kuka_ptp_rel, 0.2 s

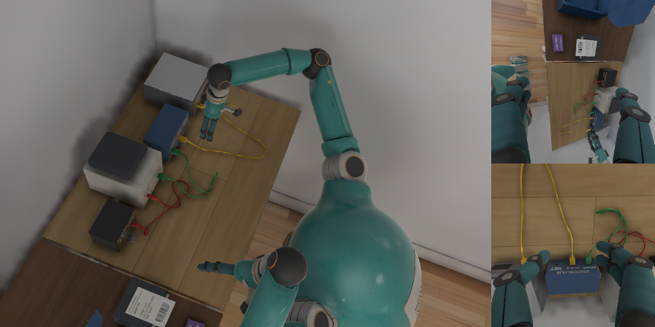R joints 140 84 -96 100 113 -90 -48, 514 -277 990, 3 4 -100, -2 100 4, 69, tips 0 -44 146, 12 42 147, -12 42 147. L joints 161 90 -57 126 -44 115 84, 277 228 1185, 38 0 -92, 92 0 38, 126, tips 0 75 145, 12 -74 147, -12 -74 147. Torso joints 367. Base. Camera 253 540 2221, 8 -51 -86, -94 -33 11

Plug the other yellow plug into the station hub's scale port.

R: PTP_REL {A1 2.56, A2 1.72, A3 0.27, A4 2.35, A5 1.30, A6 -2.01, A7 1.51}
R: GRIP(70.1)
L: PTP_REL {A1 -0.03, A2 0.03, A3 -0.01, A4 -0.03, A5 -0.04, A6 0.01, A7 -0.06}
